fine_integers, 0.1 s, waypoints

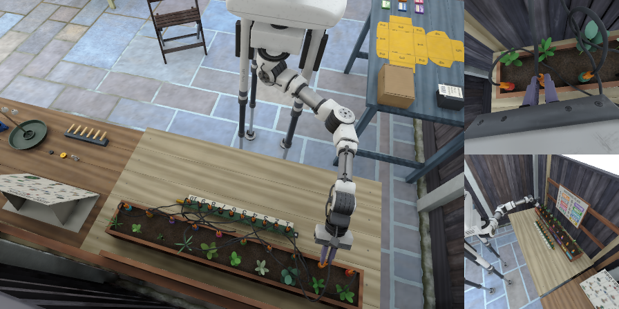R 918 356 178, 64 6 -77, 8 -100 0, 12. Base. Camera 1146 114 1151, -48 -16 -86, -29 96 -2
91774,35639,17803,-29243,-1220,-10534,1209,0,0,0

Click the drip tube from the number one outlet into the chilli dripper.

91582,35581,17003,-29290,-1296,-10770,11,52,24,-5
